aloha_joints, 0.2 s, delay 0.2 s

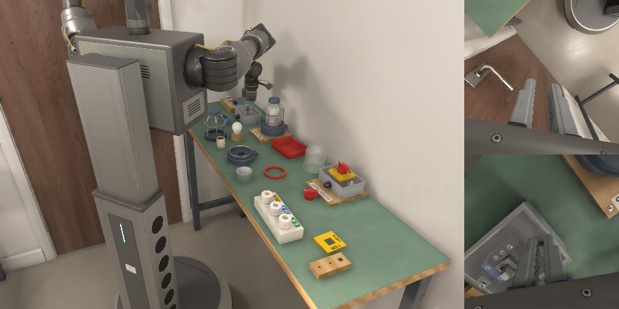R joints 93 -3 -132 53 -57 26 -138, 644 -106 913, 0 -1 -100, -94 -35 0, 8. L joints 155 37 -128 114 -78 47 -119, 420 310 1300, 0 0 -100, -100 5 0, 17. Torso joints 804. Base. Camera -800 -748 1585, 77 40 -50, 45 -89 -2
[2.709, 0.641, -2.232, 1.985, -1.368, 0.825, -2.071, 0.16, 1.630, -0.047, -2.297, 0.922, -0.993, 0.460, -2.408, 0.07, 0.804, 0.000, 0.000, 0.000]

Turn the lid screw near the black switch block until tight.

[2.709, 0.641, -2.232, 1.985, -1.368, 0.826, -2.072, 0.16, 1.551, -0.017, -2.055, 0.828, -1.190, 0.298, -1.645, 0.00, 0.804, 0.000, 0.000, 0.000]
